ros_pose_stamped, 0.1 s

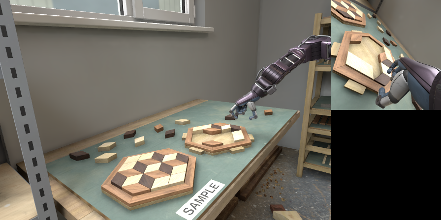R 528 -56 76, 0 2 -100, 96 28 0, 26, tips 13 12 91, 13 66 92, 5 36 59, -8 34 51, -18 33 46. Base. Camera 274 788 359, 58 -77 -26, -80 -59 -5
pose: {position: {x: 0.5284, y: -0.0559, z: 0.0760}, orientation: {x: -0.602, y: -0.799, z: -0.006, w: 0.007}}
gripper: {position: 0.0263}
thumb: {thumb_x: 0.0132, thumb_y: 0.0120, thumb_z: 0.0906}
index: {index_x: 0.0135, index_y: 0.0659, index_z: 0.0918}
middle: {middle_x: 0.0053, middle_y: 0.0358, middle_z: 0.0591}
ring: {ring_x: -0.0082, ring_y: 0.0339, ring_z: 0.0510}
little: {little_x: -0.0183, little_y: 0.0331, little_z: 0.0461}
base: {forward: 0.0000, left: 0.0000, turn_left: 0.000}

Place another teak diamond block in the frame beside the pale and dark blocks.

pose: {position: {x: 0.5239, y: -0.1202, z: 0.0784}, orientation: {x: -0.669, y: -0.743, z: -0.002, w: 0.007}}
gripper: {position: 0.0258}
thumb: {thumb_x: 0.0124, thumb_y: 0.0122, thumb_z: 0.0905}
index: {index_x: 0.0135, index_y: 0.0654, index_z: 0.0917}
middle: {middle_x: 0.0053, middle_y: 0.0368, middle_z: 0.0621}
ring: {ring_x: -0.0082, ring_y: 0.0335, ring_z: 0.0552}
little: {little_x: -0.0183, little_y: 0.0330, little_z: 0.0469}
